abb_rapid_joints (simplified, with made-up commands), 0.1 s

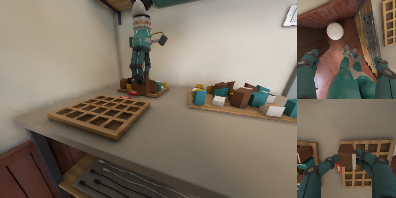R joints 116 66 -85 98 -78 84 102, 528 -185 925, 0 0 -100, -69 72 0, 33, tips 0 -25 146, 12 25 147, -12 25 147. L joints 125 91 -58 135 -51 101 12, 300 220 1073, 1 0 -100, 38 -93 0, 126, tips 0 75 145, 12 -74 147, -12 -74 147. Torso joints 407. Base. Head -26 20. Camera 183 -40 976, 85 -41 -34, -44 -90 0
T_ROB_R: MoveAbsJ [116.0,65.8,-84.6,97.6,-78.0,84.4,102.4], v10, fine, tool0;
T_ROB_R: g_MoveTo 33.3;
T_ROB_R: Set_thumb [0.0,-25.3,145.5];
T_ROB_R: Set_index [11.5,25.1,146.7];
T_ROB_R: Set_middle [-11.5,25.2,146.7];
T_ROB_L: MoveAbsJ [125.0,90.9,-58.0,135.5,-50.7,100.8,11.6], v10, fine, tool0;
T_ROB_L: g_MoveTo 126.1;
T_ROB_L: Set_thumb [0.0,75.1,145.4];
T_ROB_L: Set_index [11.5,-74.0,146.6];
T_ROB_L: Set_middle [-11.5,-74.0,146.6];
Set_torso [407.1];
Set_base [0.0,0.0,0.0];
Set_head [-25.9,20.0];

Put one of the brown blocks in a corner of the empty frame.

T_ROB_R: MoveAbsJ [114.7,62.6,-85.0,95.5,-79.3,82.6,104.3], v200, fine, tool0;
T_ROB_R: g_MoveTo 18.4;
T_ROB_R: Set_thumb [0.0,-14.9,142.5];
T_ROB_R: Set_index [11.5,16.2,144.7];
T_ROB_R: Set_middle [-11.5,18.1,145.0];
T_ROB_L: MoveAbsJ [125.0,90.8,-57.9,135.5,-50.7,100.8,11.7], v10, fine, tool0;
Set_base [-0.1,-0.1,0.0];
